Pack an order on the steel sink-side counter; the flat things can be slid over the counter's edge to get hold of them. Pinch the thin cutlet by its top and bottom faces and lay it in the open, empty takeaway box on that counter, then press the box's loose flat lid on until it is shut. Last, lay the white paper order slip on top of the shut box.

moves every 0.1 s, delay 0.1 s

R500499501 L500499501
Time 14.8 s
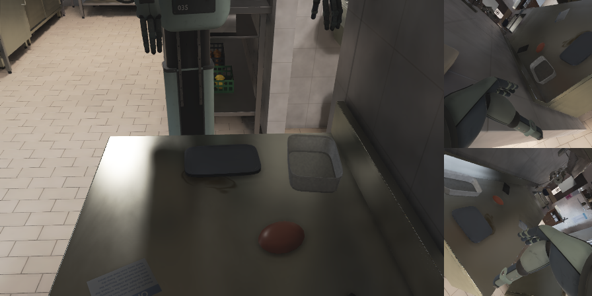C534 R457578484499600500521500402081t513490603i518589604m503590605r489590602e401505548 L564573515500600499478501598081t513510603i518411604m503411605r489410602e513498579

R500501501 L500501501
R500506501e501507499 L500506501e501507499
R500513502e501514499 L500513502e501514499
R500519502e501520499 L500519502e501520499
R500523501e501522498 L500523501e501522497
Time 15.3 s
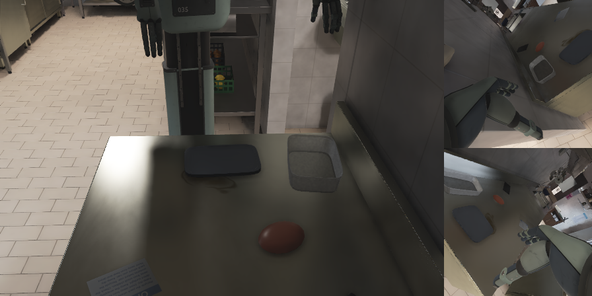C534 R457581484499600500521501402081t513490603i518589604m503590605r489590602e402508548 L564576515500600500478500598081t513510603i518411604m503411605r489410602e513501579

R500525501e501524497 L500525501e501523497
R500524501e501523497 L500524501e501523497
R500522501e500522498 L499522501e501522498
R499519501e500521499 L499519501e500521499
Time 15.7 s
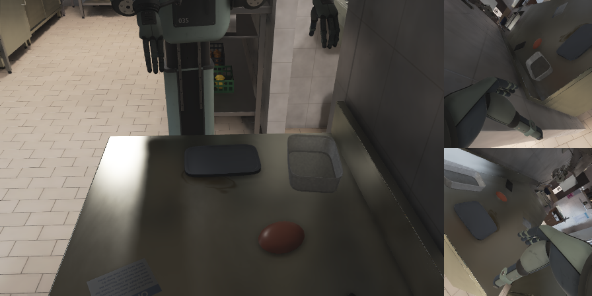C534 R457591484499600500521501402081t513490603i518589604m503590605r489590602e402517548 L565587515500600500478500598081t513510603i518411604m503411605r489410602e513510579

R499519502e501521499 L500519502e501521499
R500520502e501521499 L500520502e501521499
R500519501e501521499 L500520501e501521499
R500519501e501521499 L500519501e501521499
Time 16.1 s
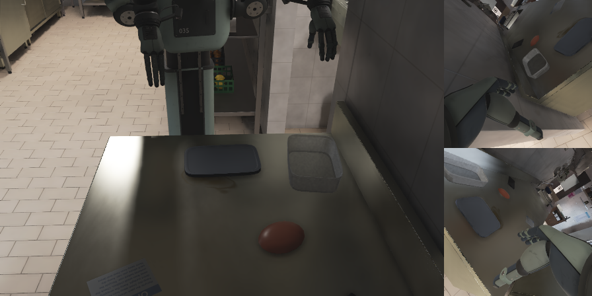C534 R457600484499600500521500402081t513490603i518589604m503590605r489590602e402526548 L564595515500600500478501598081t513510603i518411604m503411605r489410602e513519579

R500519501e501521499 L500519501e501521499
R500520501e501521499 L500520501e501522499
R500521501e501522499 L500521501e501522498
R500520501e501522499 L500521501e501522499
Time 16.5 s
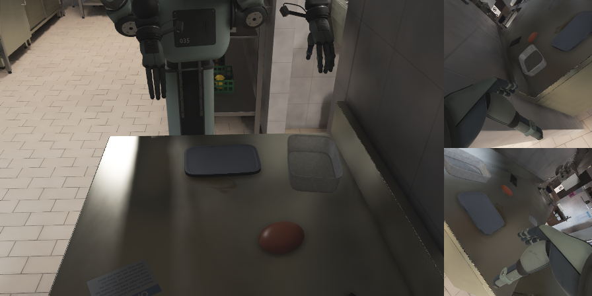C534 R457609484499600500521501402081t513490603i518589604m503590605r489590602e402534548 L564604515500600500478500598081t513510603i518411604m503411605r489410602e513527579

R500519501e501522499 L500519501e500522499
R500516501e500521501 L500516501e500521501
R500510501e500516501 L500510501e500516501
hold
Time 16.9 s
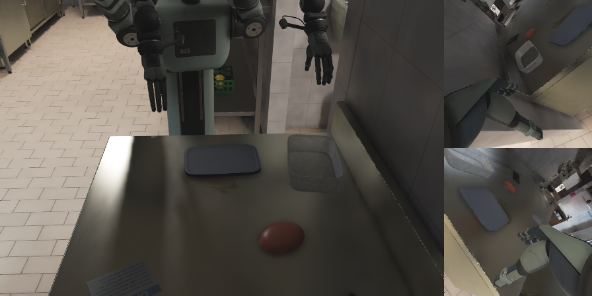C534 R457617484499600500521501402081t513490603i518589604m503590605r489590602e402543548 L565612515500600500478500598081t513510603i518411604m503411605r489410602e513537579

hold
hold
hold
hold
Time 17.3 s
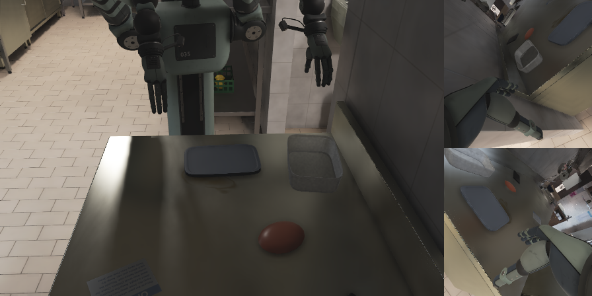C534 R457618484499600500521500402081t513490603i518589604m503590605r489590602e402545548 L565613515500600499478501598081t513510603i518411604m503411605r489410602e513538579

Rt501500500i500501500
Rt517510502i501506498m500503500r500501500
Rt542535496i502514493m500511497r499507497
Rt550560481i504526483m500527491r498514494
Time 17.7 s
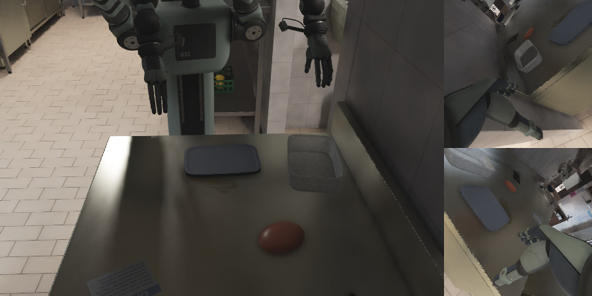C534 R457618484499600500521501402081t516491604i518590604m503590605r489590602e402545548 L565613515500600500478500598081t513510603i518411604m503411605r489410602e513538579

Rt530576465i504524482m500533484r497525485
Rt497569462m500526484r497520488
Ri501507493m500511490r498517487
Rm501505494
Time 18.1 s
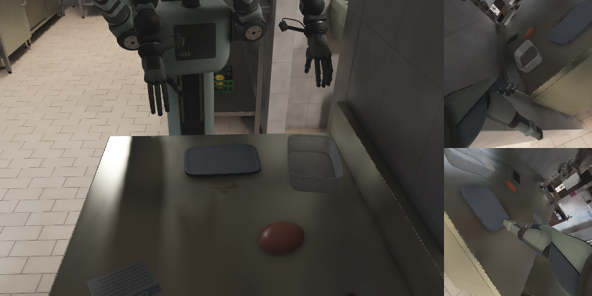C534 R457618484499600500521501402040t566567574i522615587m503623592r487613590e402545548 L565613515500600500478500598081t513510603i518411604m503411605r489410602e513538579

Rt490507498i500503496r499505495
R501502501499498500500i500502497r499502497
R506508496497492498500m500501499r499502497
R512515491494486496500i500503496
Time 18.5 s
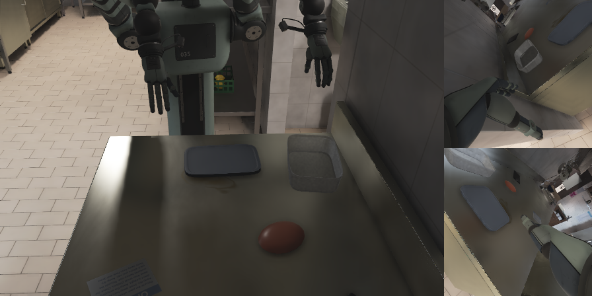C534 R457618484499600500522500402024t548586563i522618584m504628586r485621583e401545548 L565613515500600500478500598081t513510603i518411604m503411605r489410602e513538579

R514519489493483495500t499501499r500501499
R515519489493483495500r500502498
R515518489493483495500
R515518488492482495500t501500500r500502498
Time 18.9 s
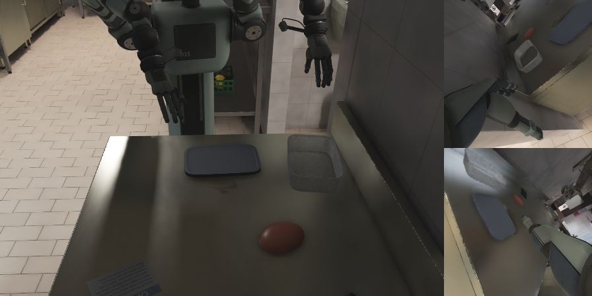C534 R463625479506599492543490410024t547587562i522619584m504629585r485621583e397551542 L564613515500600500478500598081t513510603i518411604m503411605r489410602e513538579

R515519488492482495500r500501498
R514519489493483495500
R514519489493483495500t499500500
R515519488492482495500r500501499
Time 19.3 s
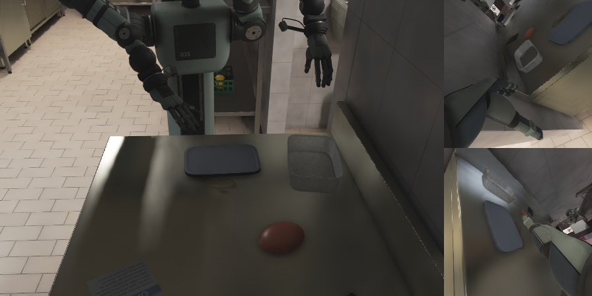C534 R470633473516598484563478425024t547587562i522619584m504629585r485621583e394561535 L564613515500600500478501598081t513510603i518411604m503411605r489410602e513538579

R515519488492482495500r500501499
R515518489493482495500
R515518489493483495500r500502498
R516519488494485496500
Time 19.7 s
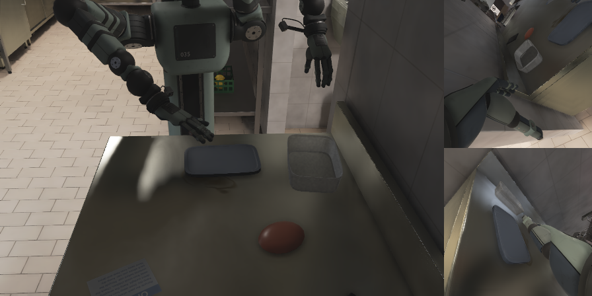C534 R476641468527594480578466447024t546587562i522619584m504629585r485622582e394571528 L564613515500600500478501598081t513510603i518411604m503411605r489410602e513538579

R518519486495489497500
R519516487497493498500
R512509493
R505502498
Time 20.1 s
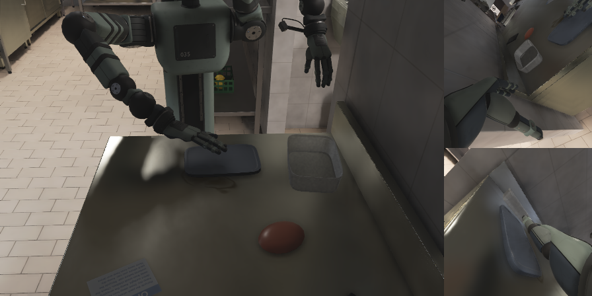C534 R483649461535591479584460463024t546587562i522619583m504629585r485622582e400582521 L564613515500600500478500598081t513510603i518411604m503411605r489410602e513538579

hold
L499499502
hold
hold
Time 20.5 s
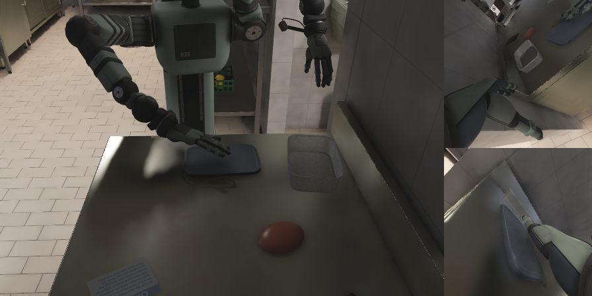C534 R485650461535591479584459464024t546587562i522619583m504629585r485622582e402583521 L564613515500600500478501598081t513510603i518411604m503411605r489410602e513538579

R501506500500499500500
R502516497500498500500
R502520497501498500500
R501516499
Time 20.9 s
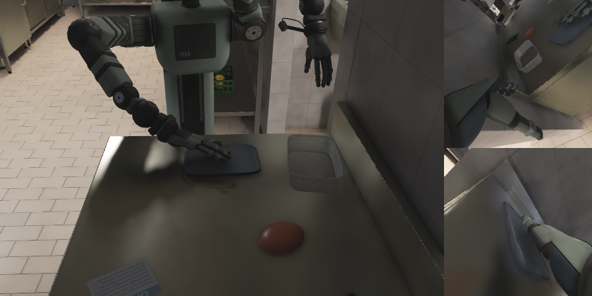C534 R485654460535591480585460465024t546587562i522619583m504629585r485622582e403585520 L564613515500600500478501598081t513510603i518411604m503411605r489410602e513538579

R499508501
R496504503500501501500i500497503m500499501
R490503504500504501500t499500500i501499500
R483503505500507501500i501497503m500499502e485498504
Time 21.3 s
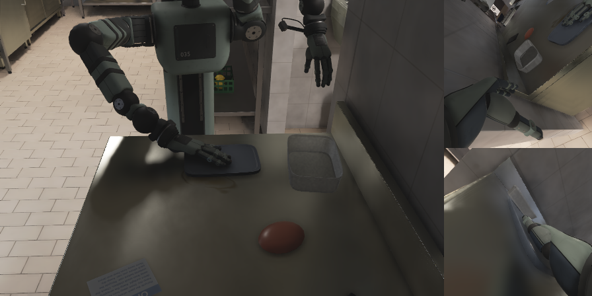C534 R485657460536591480584459465025t546587562i522621581m504629585r485622581e404588519 L564613515500600499478501598081t513510603i518411604m503411605r489410602e513538579

R476503507500509501500i501499500m500500501e479496507
R471503508501512502500t501500501i500496503m499499502e477494509
R468503509501513502500t502499501i500499499e477493510
R467503509501513502500t501500501i499496503m499500500
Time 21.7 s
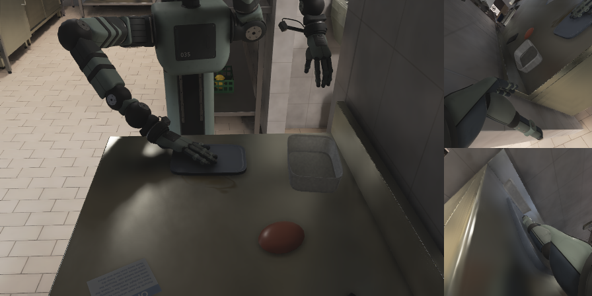C534 R476657462533591475578459453025t546587562i523621581m504630585r485622581e395586522 L564613515500600500478500598081t513510603i518411604m503411605r489410602e513538579

R467503509501513501500t501500500i500499499
R468503509501514501500i499496502
R468503509501514502500t502499500m500499501
R469503508501513502500t500499500i499498500m499500500
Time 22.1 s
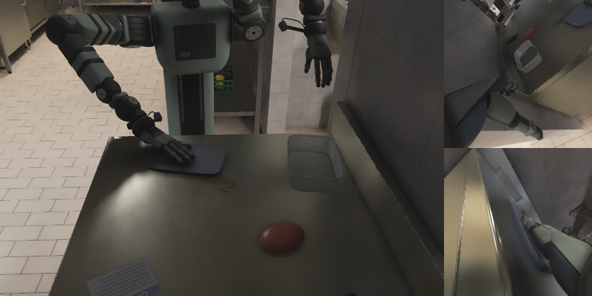C534 R463657465528591469568459440025t547588562i524621581m504630584r485622581e385583527 L564613515500600500478500598081t513510603i518411604m503411605r489410602e513538579

R470503508501513501500t501499500i499500497
R470503509501514501500i498500499m500499501
R470502509501514501500m500499501r500499500
R470502508501514501500t499500501i499502498
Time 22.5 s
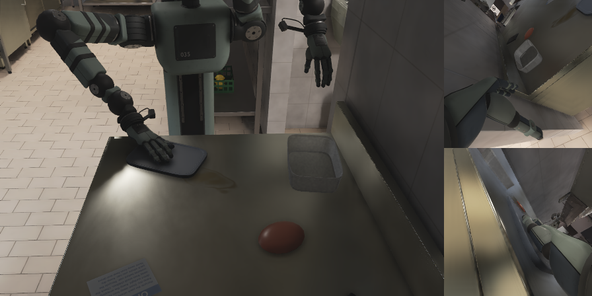C534 R451657468521591465556459428026t547587562i522621578m504630584r485623581e377582532 L564613515500600500478500598081t513510603i518411604m503411605r489410602e513538579

R470502507500513501500t499500502i500500503m499498502e482505513
R470502508500513501500i501502500m499497503r499499501
R470502508501514501500i501498504m499497503r499500499
R471502507501514501500m499497503
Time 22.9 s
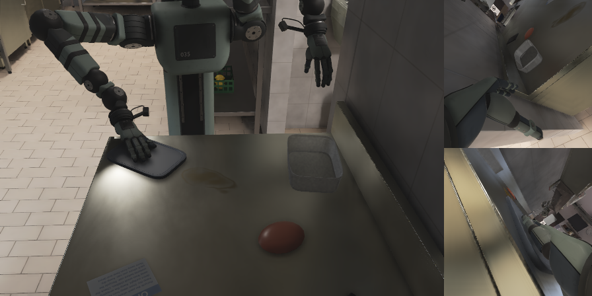C534 R439657471515591461542459419026t547587562i522623579m504629585r485621582e370584538 L564613515500600500478500598081t513510603i518411604m503411605r489410602e513538579

R474503506501513501500t500499501
R476503506501511501500m499497503r499500498
R481503505502509501500t499500501m499497504r499500498
R486503504502507501500i499499502m499497504r499500497
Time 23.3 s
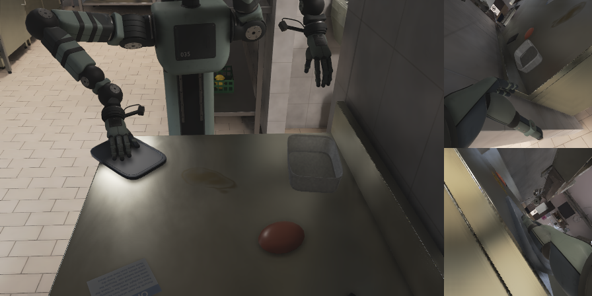C534 R429657473508591459528459413026t548587563i523621580m504629585r485621583e365584543 L564613515500600500478500598081t513510603i518411604m503411605r489410602e513538579

R492503503r499501497
R495503502m499497503r499501496
Ri500497503r500501499
Ri500496504r500500501
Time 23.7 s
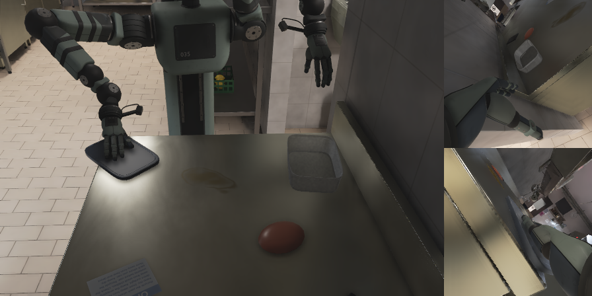C534 R426657473506591459525459412026t547587563i522622581m504629585r485622579e364585545 L564613515500600500478500598081t513510603i518411604m503411605r489410602e513538579

Ri500497503
R499496502i500499501m499497504r501499502
R499486502i500498502
R497477501503502496500m499497503
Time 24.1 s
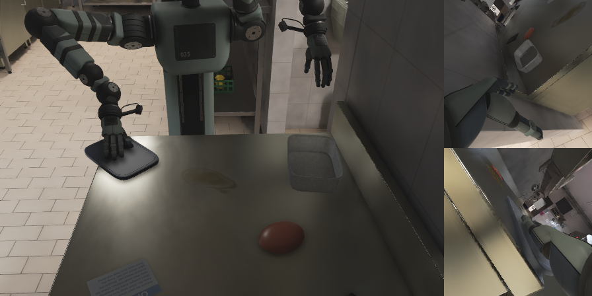C534 R426656474505591460525460412025t547587563i522620582m503628587r485622581e363584545 L564613515500600500478500598081t513510603i518411604m503411605r489410602e513538579

R494474499506503489500t500500499i500500499m500500499
R491475498510504483500i500501499m501502497
R488476497513504479500m501503497
R487477496515505476500
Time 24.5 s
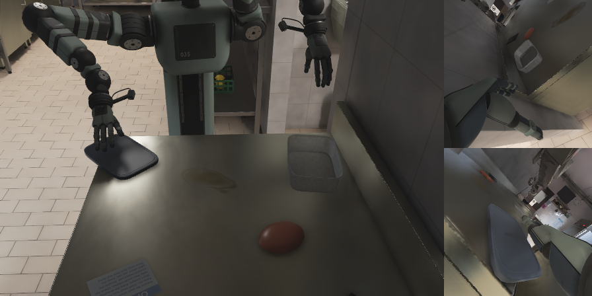C534 R424646473520593469514466407024t546587563i522620581m503627587r485622582e360582551 L564613515500600500478501598081t513510603i518411604m503411605r489410602e513538579

R486478496517506473500
R486479496518506471500
R486480497518506470500
R486481497518506470500
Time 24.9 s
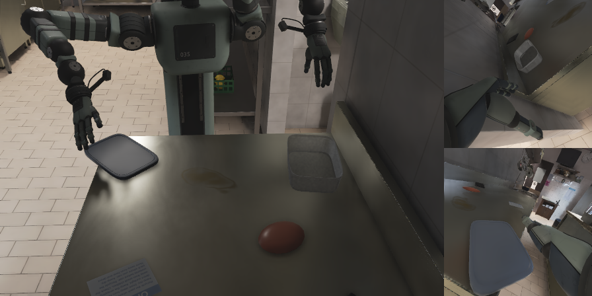C534 R419637471555583488496488401025t547587562i522620582m504629586r485622582e354587558 L564613515500600500478500598081t513510603i518411604m503411605r489410602e513538579

R486481497518506470500
R490486499513505478500
R496493500506502490500
hold
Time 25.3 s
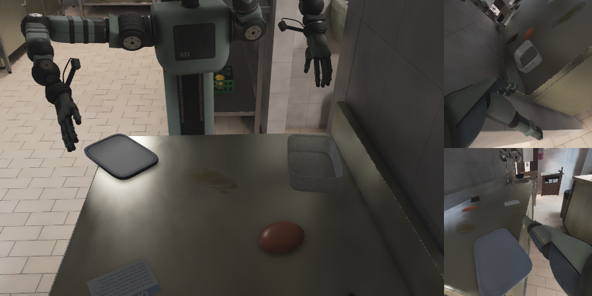C534 R414630470580559498488512401025t547587562i522620582m504629586r485622582e352593561 L564613515500600500478500598081t513510603i518411604m503411605r489410602e513538579

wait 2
R501499502
hold
Rt510492505i499496505m500498503r500499501
Rt519470519i498488512m500488510r501494506
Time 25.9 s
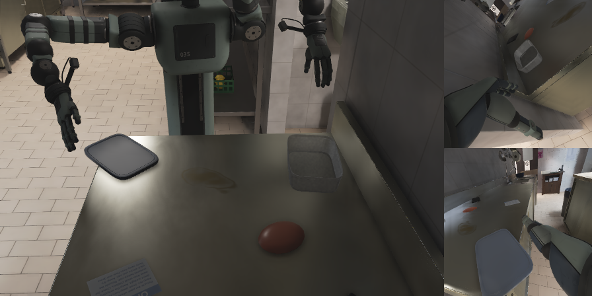C534 R415630470581559498488513401025t547587562i522620582m504629586r485622582e352593561 L564613515500600500478500598081t513510603i518411604m503411605r489410602e513538579

Rt510445533i496475519m500478515r502488511
Rt480426537i496475517m500467515r503477517
Rt454429525i497481511m500475510r503480513
Rt458452511i499490505m500483505r502485508
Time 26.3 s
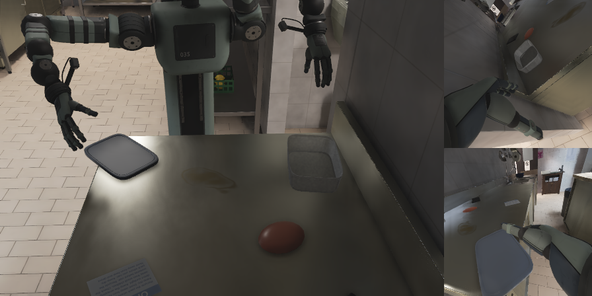C534 R415630470581559498488513401051t560539593i519599599m504607601r487610593e352593561 L564613515500600500478500598081t513510603i518411604m503411605r489410602e513538579

Rt469474499r501489504
Rt488489498m500496500
R499499501502501499500t493501500i500497501m500496500r500493502
R494499499512504495500t497507501i500494502m500494500r500493501
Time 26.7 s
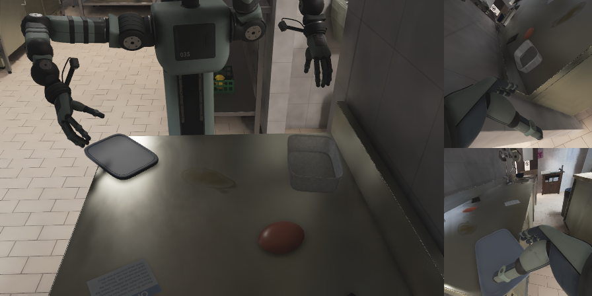C534 R415630470581559498488513401081t515492604i518590604m504590606r489592601e352593561 L564613515500600500478500598081t513510603i518411604m503411605r489410602e513538579

R489499498521507491500t498511501i500492501m500491500r500491500
R487499498525509489500t500512500i500490500m500489500r500489500
R486500498527509489500t500510500i500490500m500489500r500489500
R486500498527508489500t500509500i500490500m500489500r500489500
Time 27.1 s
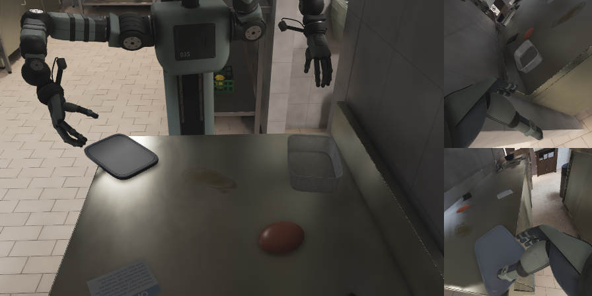C534 R411630469587549504483538409066t513501605i518580606m504581605r489582602e354588559 L564613515500600500478500598081t513510603i518411604m503411605r489410602e513538579

R486501498526508490500t500510500i500490500m499489500r500489500
R486502498526509490500t500511500i500490500m499489500r500489500
R487502498526509490500t500503500i500490500m500490500r500490500
R487503499526509489500t500502500i500495500m500495500r500495500
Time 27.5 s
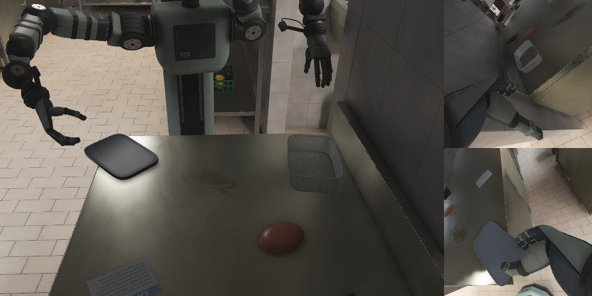C534 R405630468594532509481572433042t513513605i518568606m503568605r489568602e359584552 L564613515500600500478500598081t513510603i518411604m503411605r489410602e513538579

R487504499526508489500m500499500r500496500
R488506500525508490500t501511498i500495499m500497499
R490510500524508490500t500501500i500498500m500498500
R494516501521507491500t500503500i500497500
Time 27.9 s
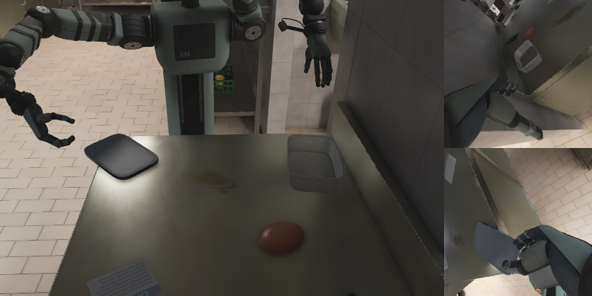C534 R399631467599514505488594467033t513517605i518562605m503562605r489562602e364583544 L564613515500600500478501598081t513510603i518411604m503411605r489410602e513538579

R499523501518506493500t499498500i500501500
R504530501515505494500
R507532502512504495500
R505521502
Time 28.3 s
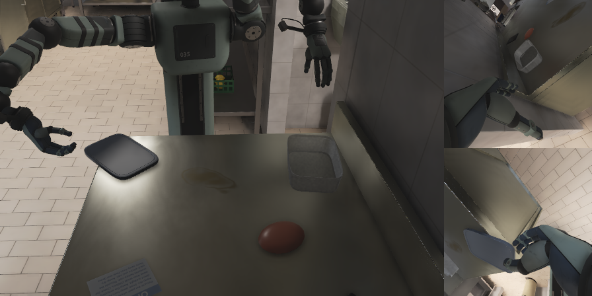C534 R398640467600502498498600495029t512518604i518560605m503561605r489561602e368590538 L564613515500600500478501598081t513510603i518411604m503411605r489410602e513538579

hold
hold
R501498502500500500500
hold
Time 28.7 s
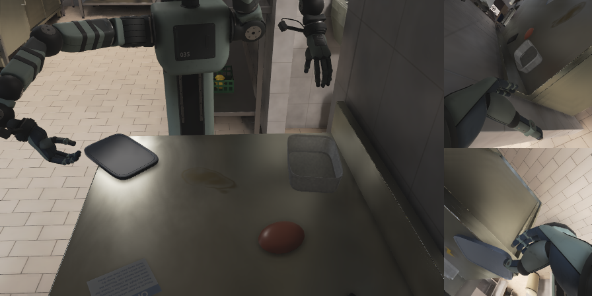C534 R399646467600500496500600500030t512518604i518561605m503561605r489561602e368594537 L564613515500600500478500598081t513510603i518411604m503411605r489410602e513538579

R503499501
R514499501500500501500
R524498501501500501500t500502500i500498500m500498500r500497500
R524498502t500501500i500499500m500499500
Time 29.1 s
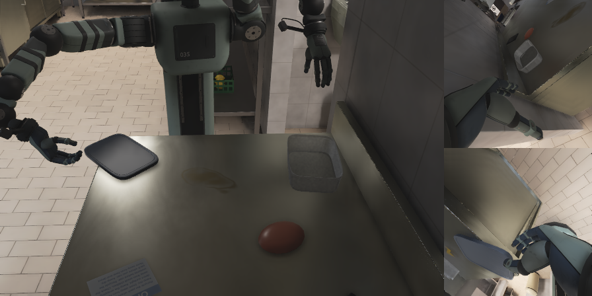C534 R401646467600500496500600501030t512518604i518561605m503561605r489561602e368594537 L564613515500600500478500598081t513510603i518411604m503411605r489410602e513538579

R518499502t501506499i500497499m500498499
R514500502t500501500i500499500m500498500
R512499501t500502500i500499500m500499500
R507499501t500507499i500496500m500497500
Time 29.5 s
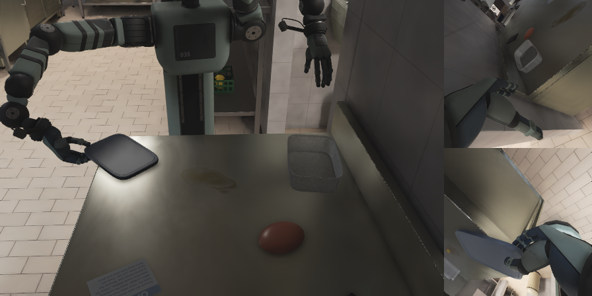C534 R409646467600500496500600502024t513522604i517558605m503559605r489558602e368594537 L564613515500600500478500598081t513510603i518411604m503411605r489410602e513538579

Rt500500501i500500501m500499500
Rt500502500i500499500m500499500
Rt500498501m500499500r500497500
Rt500503500i500495500m500495500r500495500
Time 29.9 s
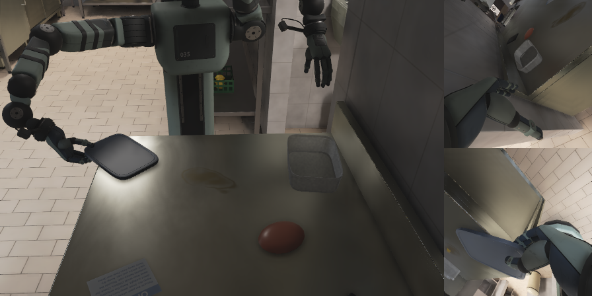C534 R411646467600500496500600502021t513523604i517557605m503557605r489558602e368594537 L564613515500600500478500598081t513510603i518411604m503411605r489410602e513538579

Rt500504500r500495500
Rt500505500i500496500m500495500r500494500
Rt500504500i500494500m500495500r500494500
Rt500504500m500495500r500494500
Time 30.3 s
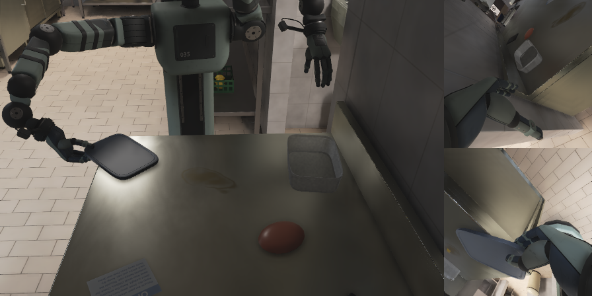C534 R411646467600500496500600502012t513527604i517553605m503551605r489552602e368594537 L564613515500600500478500598081t513510603i518411604m503411605r489410602e513538579

Rt500504500i500495500m500495500r500494500
Rt500504500i500494500m500495500r500494500
Rt500504500i500494500m500495500r500495500
Rt500501500m500499500
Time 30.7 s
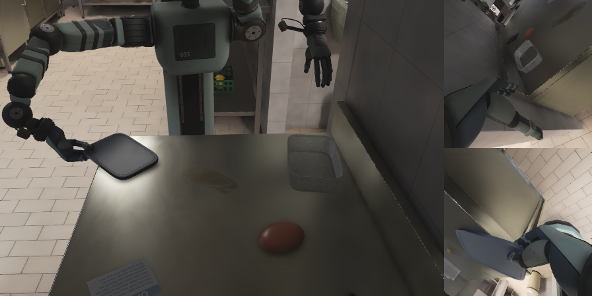C534 R411646467600500496500600502002t513531605i518546606m503545605r489545603e368594537 L564613515500600500478500598081t513510603i518411604m503411605r489410602e513538579

Rt501507497i500497498m500499499r500497499
Rt501515494i499494496m500498498r501497499
R501498501t502519492i499493496m500497498r501496498
R501495501t501517493
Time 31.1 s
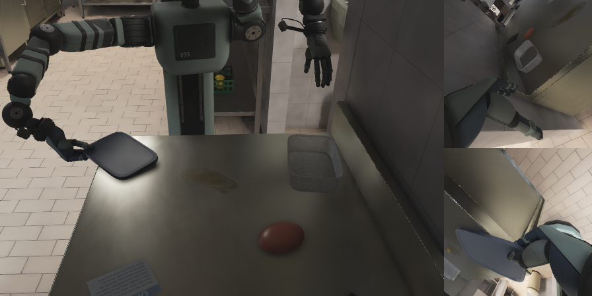C534 R411646467600500496500600502000t513532604i517544605m503544605r489543603e368594537 L564613515500600500478500598081t513510603i518411604m503411605r489410602e513538579

R501490501i500492497m501496498
R501483502
R501476502t501515494r500497499
R501473501r500498499
